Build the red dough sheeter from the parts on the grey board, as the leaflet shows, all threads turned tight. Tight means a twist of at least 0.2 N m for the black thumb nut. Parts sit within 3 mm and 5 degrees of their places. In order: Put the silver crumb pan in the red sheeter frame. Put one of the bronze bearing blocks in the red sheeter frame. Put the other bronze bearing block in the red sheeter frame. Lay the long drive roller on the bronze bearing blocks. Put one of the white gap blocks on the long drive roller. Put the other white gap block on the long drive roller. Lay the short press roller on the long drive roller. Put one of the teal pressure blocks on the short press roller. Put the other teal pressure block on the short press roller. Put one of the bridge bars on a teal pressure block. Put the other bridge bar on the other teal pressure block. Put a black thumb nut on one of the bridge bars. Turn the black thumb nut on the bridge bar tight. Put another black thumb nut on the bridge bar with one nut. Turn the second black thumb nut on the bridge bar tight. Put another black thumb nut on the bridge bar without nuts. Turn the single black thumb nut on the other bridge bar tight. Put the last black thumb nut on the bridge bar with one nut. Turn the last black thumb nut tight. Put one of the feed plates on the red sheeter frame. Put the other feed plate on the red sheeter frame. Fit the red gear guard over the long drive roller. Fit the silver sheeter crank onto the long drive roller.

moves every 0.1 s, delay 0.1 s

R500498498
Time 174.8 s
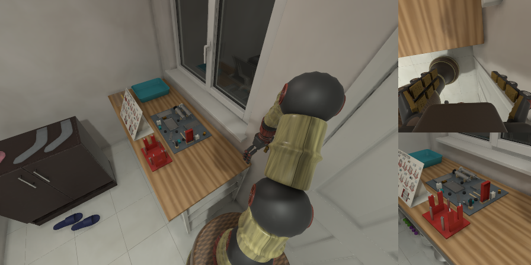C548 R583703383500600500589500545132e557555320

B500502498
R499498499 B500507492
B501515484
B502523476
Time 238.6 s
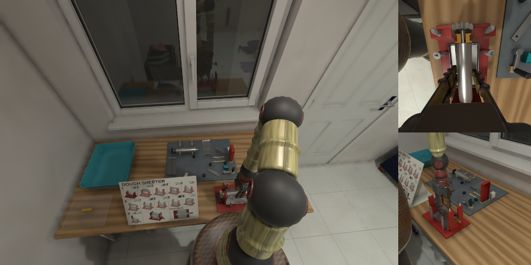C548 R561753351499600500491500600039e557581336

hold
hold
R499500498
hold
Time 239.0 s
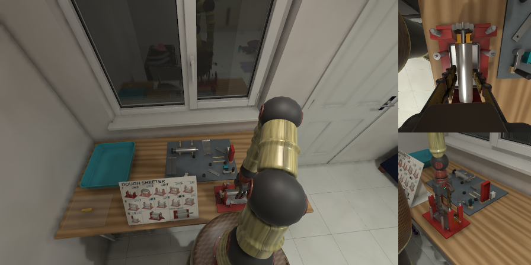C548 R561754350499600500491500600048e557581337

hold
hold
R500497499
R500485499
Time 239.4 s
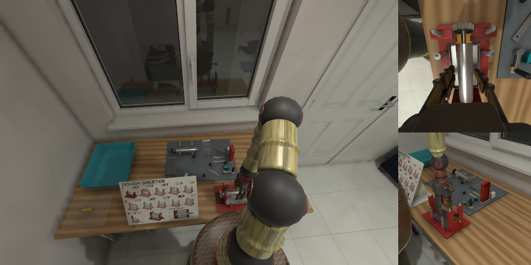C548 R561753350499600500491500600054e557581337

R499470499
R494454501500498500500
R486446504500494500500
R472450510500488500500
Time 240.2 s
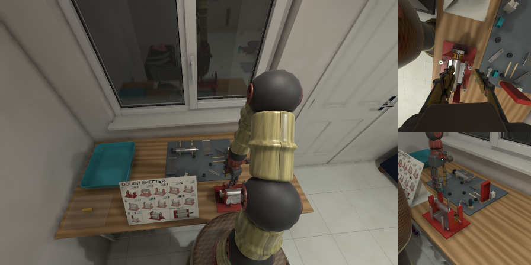C548 R541725359500600500462500593054e541557327

R439495525500473501500
R439501524500473501500
R439506524500473502500
R439512523501474502500
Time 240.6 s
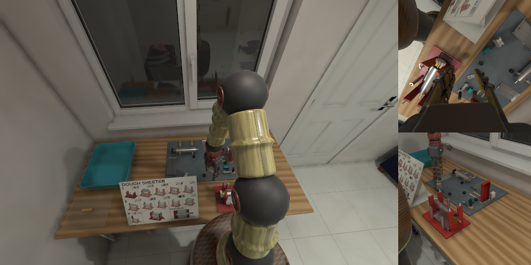C548 R516724370501600499430501571054e525558329

R440516523501475502500
R441520523500475501500
R444523522500475501500
R453533518501479502500
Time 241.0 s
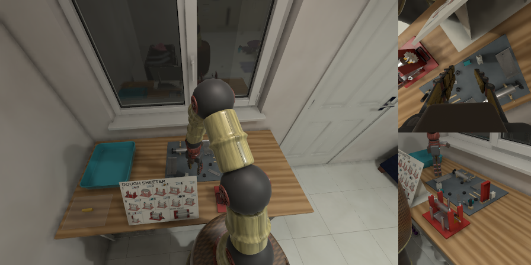C548 R492732381501600499409501541054e510568336

R465540514501484502500
R480539507501491501500
R491531503501496502500
R499520499
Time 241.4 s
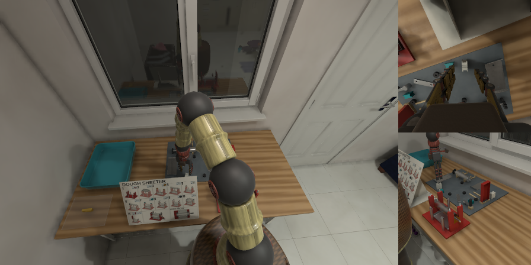C548 R479748386501600499402501522054e499582344

R502510499
R501503499
hold
hold
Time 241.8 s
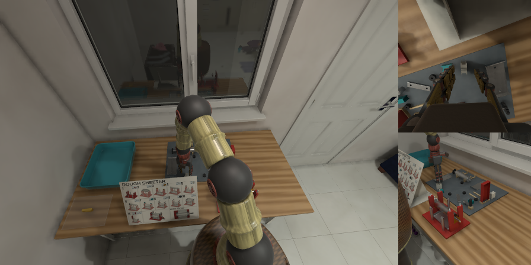C548 R479752386499600500402499522054e497587347

R501499500
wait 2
R502498499
R503498499
hold
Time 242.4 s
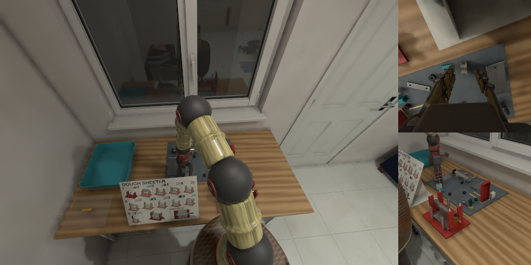C548 R479753386499600500402499522054e497587347

hold
hold
R502508499500500499480
R503518498
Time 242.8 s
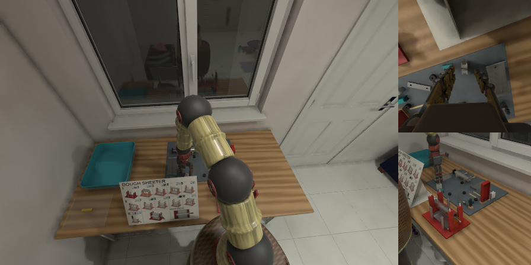C548 R479753386499600500402499522054e497587348

R502521498
R501517500
R502512499
R502506499
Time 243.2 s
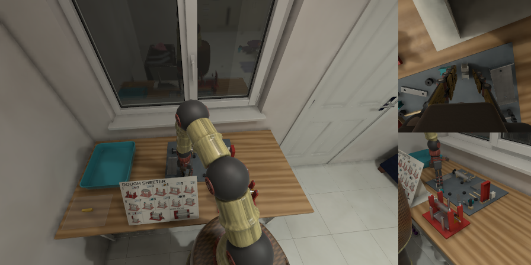C548 R480762385500600500402501522035e496595351

R501501499
hold
hold
hold
Re498503508
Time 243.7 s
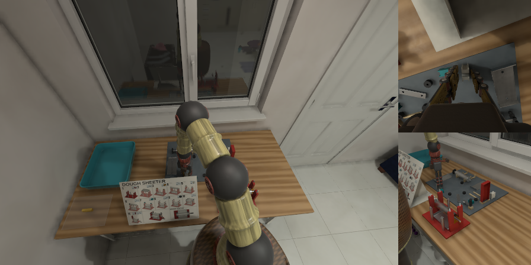C548 R480763385500600500402500522034e495596351

hold
hold
hold
R501498499500500500466
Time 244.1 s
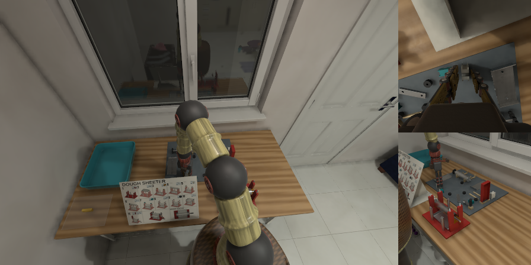C548 R480763385500600500402500522034e495596352

hold
hold
hold
hold
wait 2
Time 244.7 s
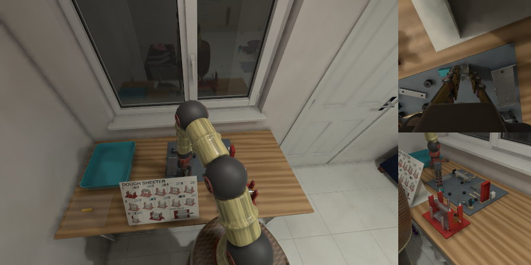C548 R480763385500600500402500522022e495596352

hold
hold
hold
R501497500
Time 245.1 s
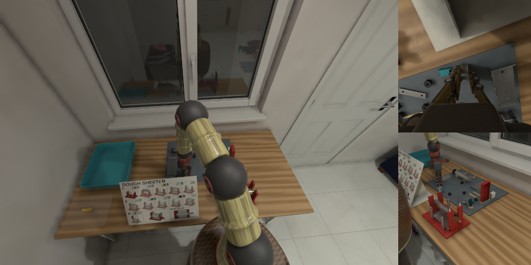C548 R480763385500600500402500522019e495596352

R502487500
R505475499500503500500
R514470500500510500500
R526472499499517500500
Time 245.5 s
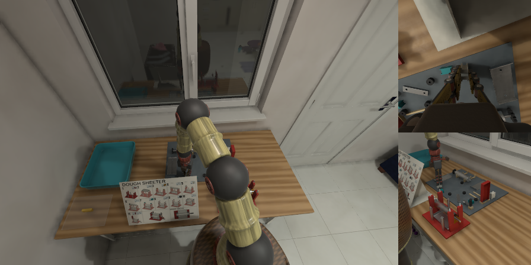C548 R481758385500600500403500523019e497591350

R539475500499526501500
R549477501500533500500
R553478501500536500500
R554478500499537499500
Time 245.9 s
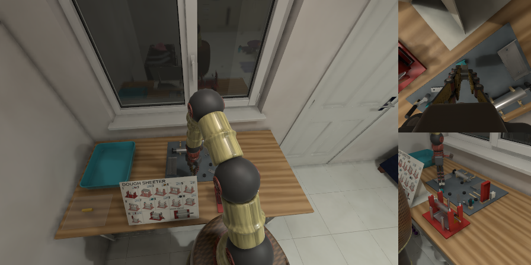C548 R495747385499600500417499556019e508581348

R554479500499537499500
R553479499500537499500
R552479496500538499500
R551480493499538499500
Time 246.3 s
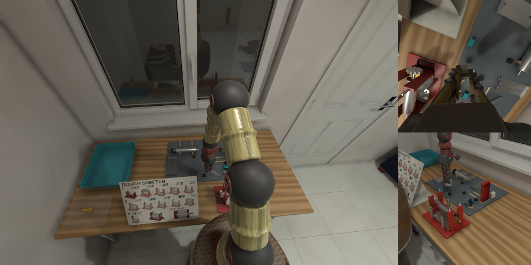C548 R517739385499600500459499591019e524573345

R550481489499537499500
R549482486499537499500
R548483481500537499500
R547484477499538499500
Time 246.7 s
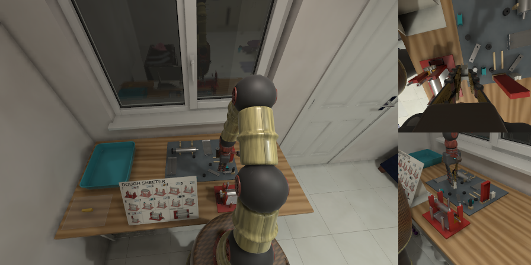C548 R541730380498600500521500598019e541564337

R546485474499538499500
R545486472499537499500
R544487470499537499500
R543487469499538499500
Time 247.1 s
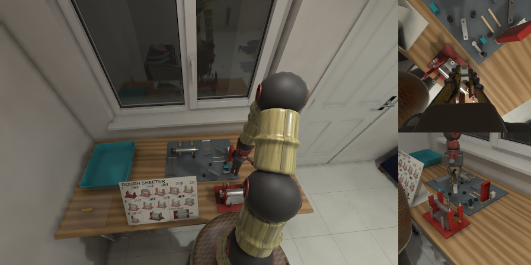C548 R558725371498600500565501576019e550560330

R543487469499537499500
R542488470499536499500
R535492475499530499500
R526497481499522499500
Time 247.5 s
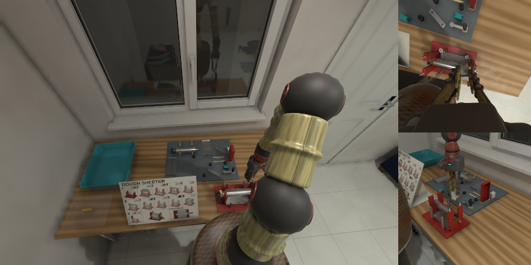C548 R576720359498600501595501531019e560555320

R515507488499514498500
R507515494499507499500
R501515498
R500508499
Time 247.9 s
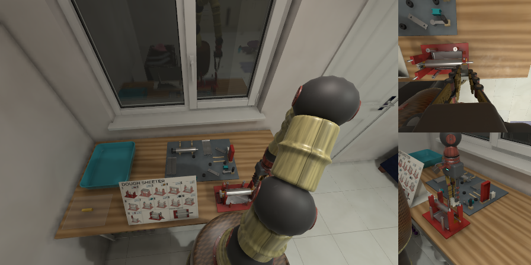C548 R584724353499600500600501508019e566558321

R500502498
R500499498
hold
hold
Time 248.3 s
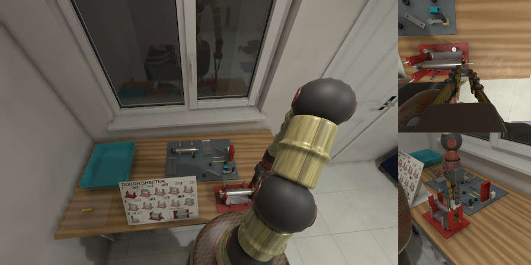C548 R584726353499600500600501508019e566559321

hold
hold
R499498499
R498498498
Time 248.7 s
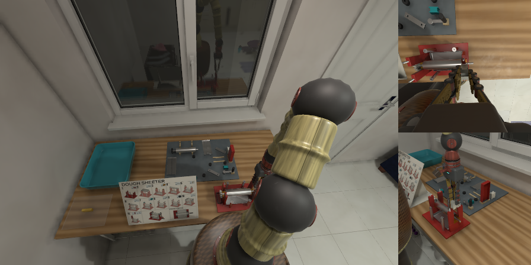C548 R584726353499600500600501508019e566559321

R498498498
hold
hold
hold
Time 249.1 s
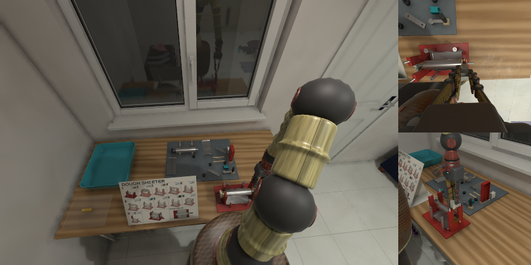C548 R583726353499600500600501508019e566559321

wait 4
R499504498501500500500
R500510498
R500516498
R501519499
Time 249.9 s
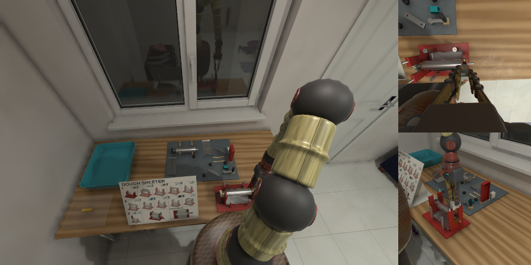C548 R583728353499600500600501508019e567560323

R501522499
R501522499
R501518499
R501513499
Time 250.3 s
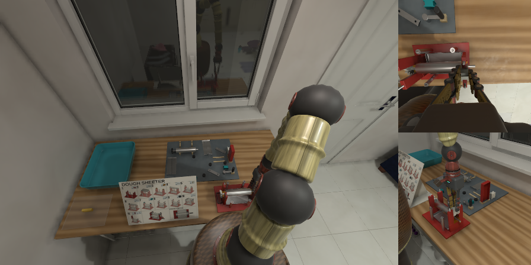C548 R584738353499600500600501508019e571568329

R500509499
R500508499
R499506499
R499503499
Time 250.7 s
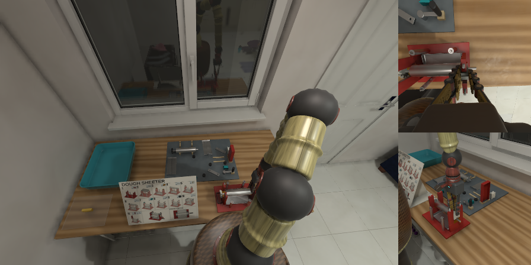C548 R584743353499600500600501508019e573572332

R499501499
hold
hold
R500499499500500500500
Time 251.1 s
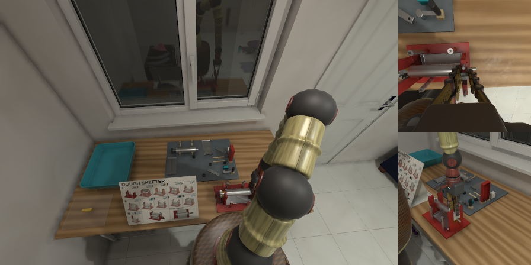C548 R584744353499600500600501508019e573573334

hold
hold
hold
R500498499
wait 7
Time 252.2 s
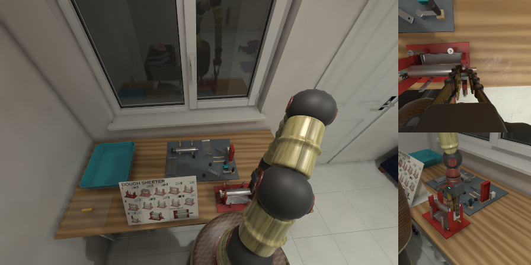C548 R584744353499600500600501508019e573573333

R500498499500500500515
hold
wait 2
R499499498
hold
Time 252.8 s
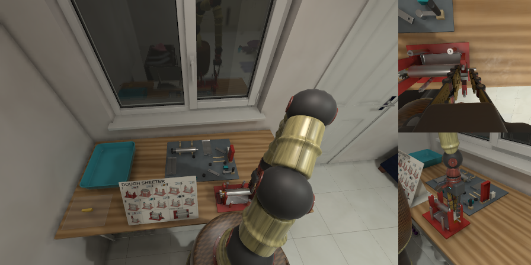C548 R584744353499600500600501508029e573573333

R499497498
R499488498501500500500
R499476499
R497463507
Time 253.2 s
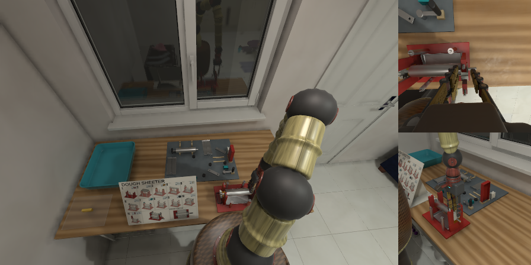C548 R583742353499600500600501508034e572572332

R494456517
R491459533
R488466547500500500500
R486471555
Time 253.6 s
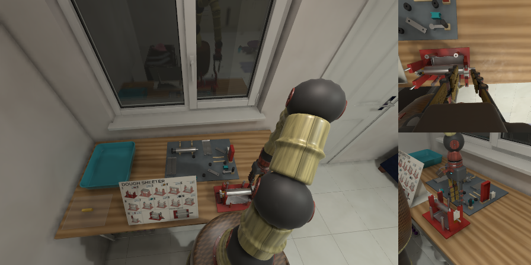C548 R581726361500600501600500508034e564560326

R485473556
R485474555
R485476555
R485481556501499501500
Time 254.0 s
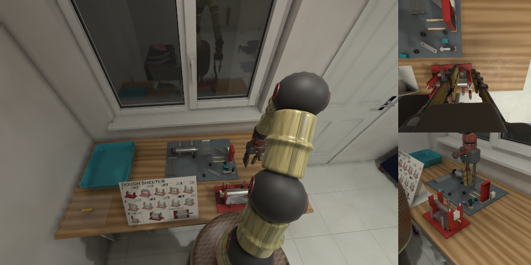C548 R576715384500600500600500508034e556559329

R484486558
R484491559
R484495559
R484500558
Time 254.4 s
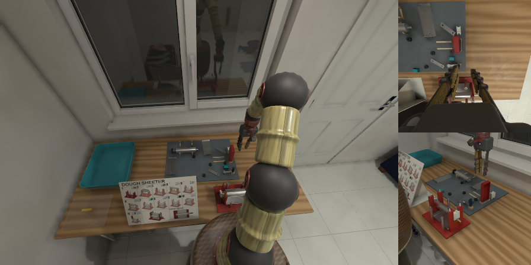C548 R569709410499600500600501509034e552565339

R484506557501499500500
R486519552
R488533545
R491547531
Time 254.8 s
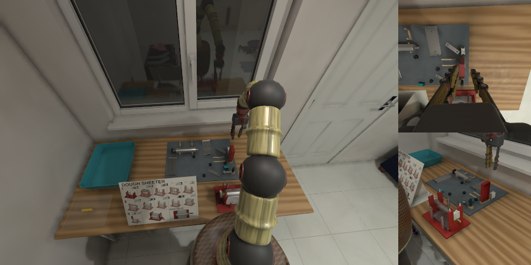C548 R563713435499600499600501510034e550579353

R494555517
R498559505
R500558499
R501548497
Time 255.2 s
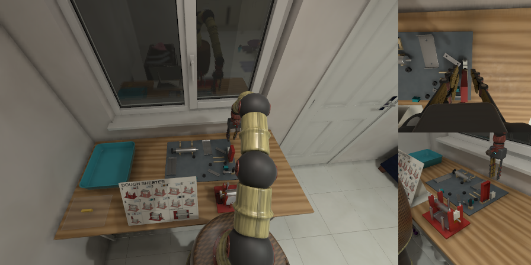C548 R561736444499600499600501510034e549599364

R501535497
R500520498
R500510498
R500502498
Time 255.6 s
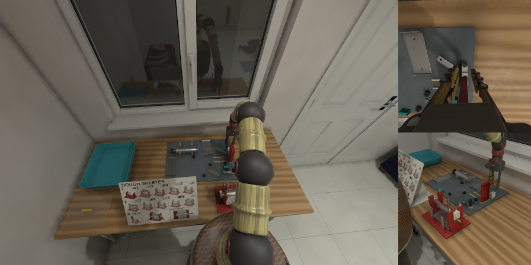C548 R561752444499600500600501510034e550610368

hold
hold
R500498499
R500499499
